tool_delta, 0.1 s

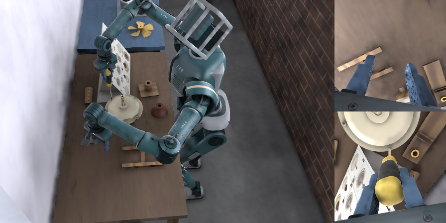R -273 1107 1160, 0 100 0, -69 -1 -72, 29. L -245 1091 732, 0 100 1, -82 -1 57, 46. Base. Camera 1371, 2 76 64, 100 -3 0

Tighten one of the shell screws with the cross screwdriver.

R499501499499500446471 L500500500 B500500500
